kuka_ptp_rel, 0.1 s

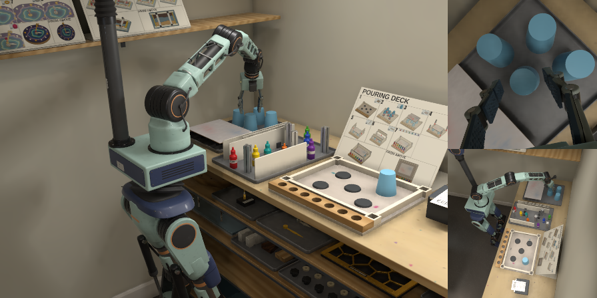R joints -15 61 24 58 -12 47 -29, 666 370 968, 17 30 -94, 87 -50 0, 70. Torso joints 428. Base. Camera -719 -1345 1647, 54 76 -37, 80 -59 -4

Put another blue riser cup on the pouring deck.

PTP_REL {A1 -0.14, A2 0.76, A3 -0.17, A4 0.10, A5 -0.11, A6 -0.89, A7 -0.01}
